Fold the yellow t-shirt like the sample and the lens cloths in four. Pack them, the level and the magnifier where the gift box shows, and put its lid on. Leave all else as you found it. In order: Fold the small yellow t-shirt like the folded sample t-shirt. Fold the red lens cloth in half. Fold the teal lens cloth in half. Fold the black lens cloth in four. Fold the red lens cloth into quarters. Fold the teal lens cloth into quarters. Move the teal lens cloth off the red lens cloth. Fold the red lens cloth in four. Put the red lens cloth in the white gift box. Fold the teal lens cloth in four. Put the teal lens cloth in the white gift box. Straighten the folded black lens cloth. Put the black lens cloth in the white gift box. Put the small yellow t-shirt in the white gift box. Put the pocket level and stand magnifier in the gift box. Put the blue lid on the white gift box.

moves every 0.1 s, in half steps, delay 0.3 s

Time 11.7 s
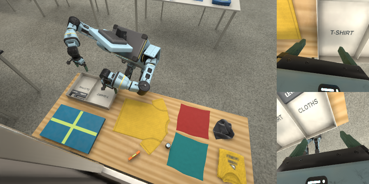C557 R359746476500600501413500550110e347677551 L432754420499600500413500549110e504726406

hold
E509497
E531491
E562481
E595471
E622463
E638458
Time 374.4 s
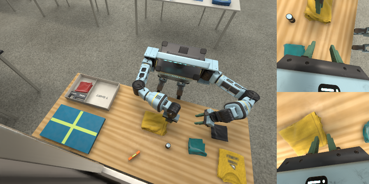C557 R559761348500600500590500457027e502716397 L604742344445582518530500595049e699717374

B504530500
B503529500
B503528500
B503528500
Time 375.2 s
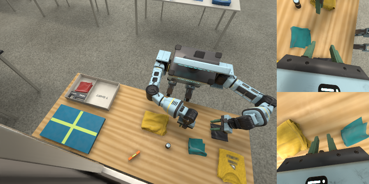C557 R581761338500600500590500457027e523716388 L627742334445582518530500595049e720717365

B503522500
B503521500
B503519500
B502518500
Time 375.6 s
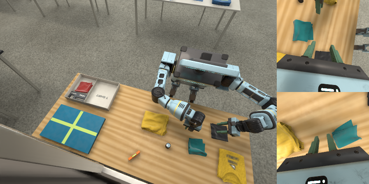C557 R593761333500600500590500457027e535716382 L638742329445582517530500595049e732717359

B502517500
B502516500
B502515500
B502514500
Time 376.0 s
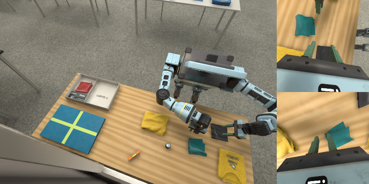C557 R599761329500600500590500457027e541716379 L645742326445582518530500595049e738717357

B501512500
B501510501
B501509501
B501508500
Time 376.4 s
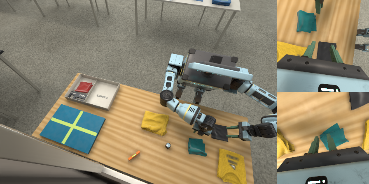C557 R606761327500600500590500457027e547716376 L651742323445582517530500595049e744717354

B501507499
B501506500
B500504500
B500503500
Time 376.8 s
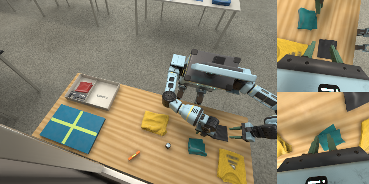C557 R610761325500600500590500457027e551716374 L655742321445582517530500595049e748717352

hold
hold
hold
hold
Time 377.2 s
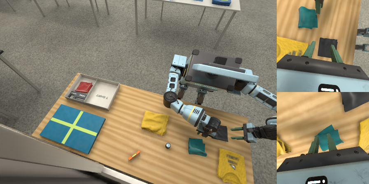C557 R611761324500600500590500457027e553716374 L657742320445582517530500595049e750717351

hold
R502502499
R505514494500494500500
R508528491500488500500
R515544487500482500500
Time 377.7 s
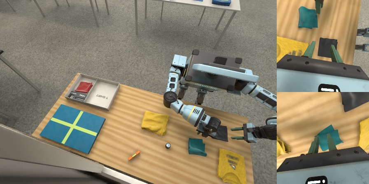C557 R611761324500600500590500457027e553716374 L657742320445582517530500595049e750717351

R517556482500480500500
R517562482500480500500
R516562485500484500500
R509550489
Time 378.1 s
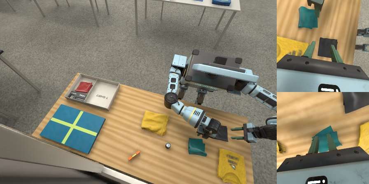C557 R614768322500600500594500467027e557721372 L657742320445582517530500595049e750717351

R505536494
R501518497
hold
R500500500
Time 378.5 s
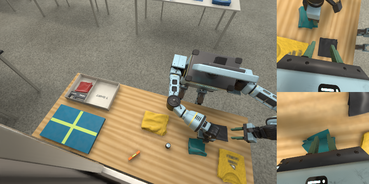C557 R616779319500600501597501475027e560726372 L657742320445582517530500595049e750717351

hold
R500502500
R500508500
R500514500
R498516501497498499500e496502499
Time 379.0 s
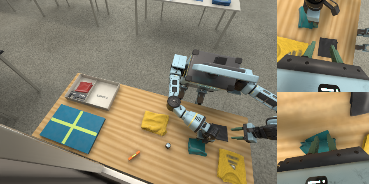C557 R617781319500600500597500475027e560728372 L657742320445582517530500595049e750717351

R498516501
hold
R500506500
hold
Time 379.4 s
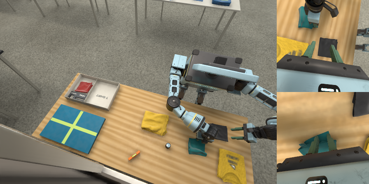C557 R616784319500600499597500476027e560729372 L657742320445582517530500595049e750717351

hold
hold
R500504500502500499493
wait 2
R500504500
R500504500500500500495
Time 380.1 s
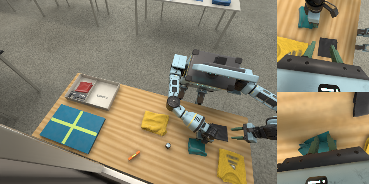C557 R616784319500600500597500476020e560729372 L657742320445582517530500595049e750717351

hold
R500504500500500500494
hold
R500504500500500500497
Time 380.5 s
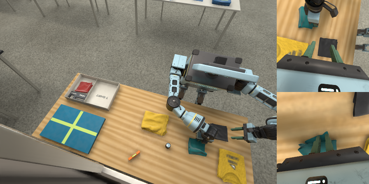C557 R616784319500600500597500476015e560729372 L657742320445582517530500595049e750717351

hold
R500504500500502500495
hold
hold
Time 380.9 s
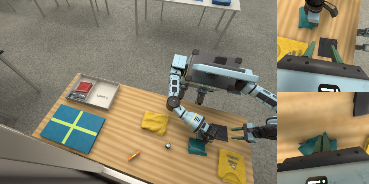C557 R616784319500600500597500476004e560729372 L657742320445582517530500595049e750717351

hold
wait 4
R500496500500496500514
R499488503500494500527
R497480503500490500500
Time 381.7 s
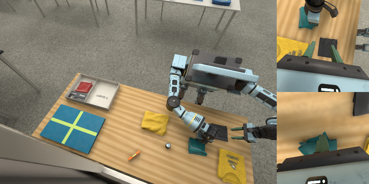C557 R616784318500600499597500475000e560729372 L657742320445582517530500595049e750717351

R495478504500488500523
R493482504500490500500
R495490504500492500500
R499496503
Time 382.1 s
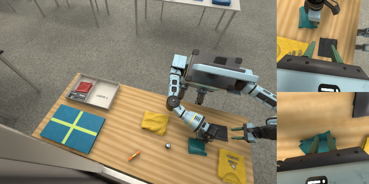C557 R616781319500600499598500482041e559727372 L657742320445582517530500595049e750717351

hold
hold
hold
R498506501500502500500
R498512501500504500503
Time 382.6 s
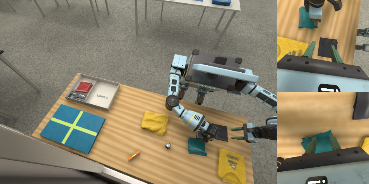C557 R615779320500600499599500486042e558726372 L657742320445582517530500595049e750717351

R498520501500508500500
R498522501500510500500
R498520501500508500496
R497514499500506500500
R499508498500504500500
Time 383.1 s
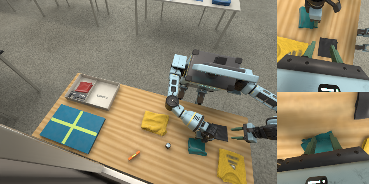C557 R615782320500600499598500482045e558728372 L657742320445582517530500595049e750717351

hold
hold
hold
hold
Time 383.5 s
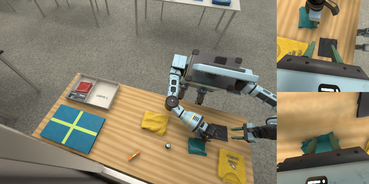C557 R615784320500600499597500478041e558729372 L657742320445582517530500595049e750717351

R500506500
R500506500501500497493
hold
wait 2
R502506499499500498496
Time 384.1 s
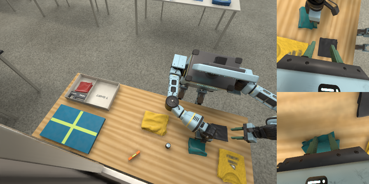C557 R614784320500600500597500477034e558729372 L657742320445582517530500595049e750717351

hold
hold
R500506500502500499495
hold
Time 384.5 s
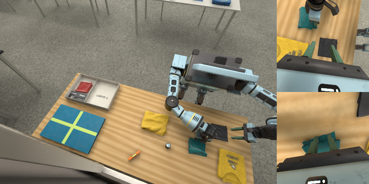C557 R614784320500600499597500477030e557729372 L657742320445582517530500595049e750717351

hold
R503506501499498498495
hold
hold
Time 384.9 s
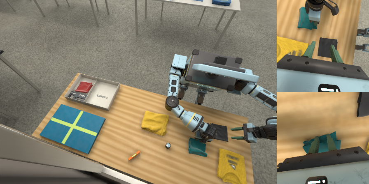C557 R614784320500600500597500477025e558729372 L657742320445582517530500595049e750717351

R502506499502500499494
hold
R502506499499500498500
R502506499499500498495
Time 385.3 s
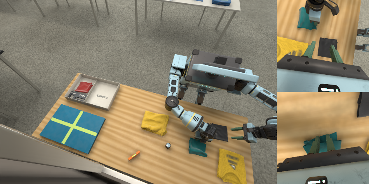C557 R614784320500600500597500477015e558729372 L657742320445582517530500595049e750717351

hold
R503506501502500499497
hold
hold
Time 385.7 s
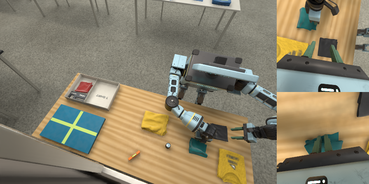C557 R614784320500600499597500477010e558729372 L657742320445582517530500595049e750717351

R503506501499498498494
hold
hold
hold
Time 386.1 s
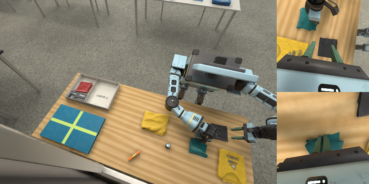C557 R614784320500600499597500477000e557729372 L657742320445582517530500595049e750717351

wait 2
R501496502502504499514 L499502496503494495500
R499484503502508499512 L497506490505488490503
R497468503500510500500 L494508487508482487500
R494458506499514498506e489472499 L491510484509476482496
R488458508501518496500 L489512485509472481500
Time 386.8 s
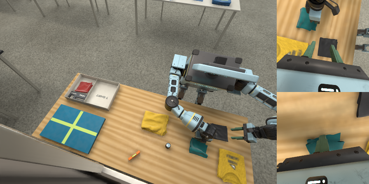C557 R615784320500600500597500476004e557729372 L657742320446583517528498596049e750717351

R484462509501522496510 L483514486509472481500
R478466511501528491500 L477516488507472483500
R472470511500532487504 L472518490505472484500
R466476513500532487500 L470518491505472484500
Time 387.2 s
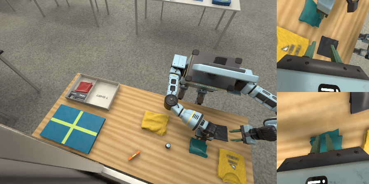C557 R613776321501600500594499466018e554724373 L655744317454588514510489599045e745715348

R469476514502532487504 L470518491505472484503
R470474511502532487500 L470516491505472484500e461480483
R470474511500532487504 L470516492505472484495
R468472512500532487500e453494525 L470516492506472486500
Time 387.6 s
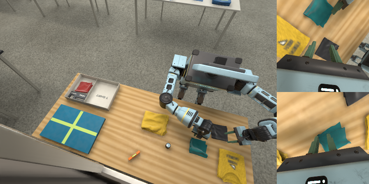C557 R607769324509600498583491446027e545723376 L649748315463592510487484598045e738713343

R468474512502532487504e456492526 L470518492506472486500
R470476511502532485500 L472518492503472484500
R471478513503530484500 L473518494503472484500
R471480513507528481500 L475514495503474489500
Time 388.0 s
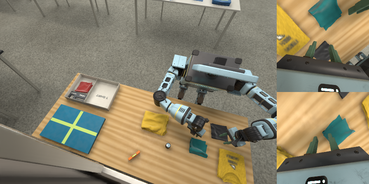C557 R600764326518598495566484427035e534723381 L643752313473596508465483592042e728709339

R473486513508526479503 L480514496500478492500
R474490512510526478500 L484514497500478494503
R474488512510524478500 L482514497500476494500
R474488512510524478500 L482514497500476494496
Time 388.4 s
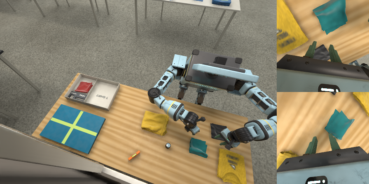C557 R593758330531595492542479412042e523725389 L636756311482598505443485581042e717707336

R473488513510526478503 L482514497500476492495
R473488513510526478500 L482514497500476492500
R472486511510524478500 L480514498500478494505
R472486511510524478500e468508539 L482514497500478494500
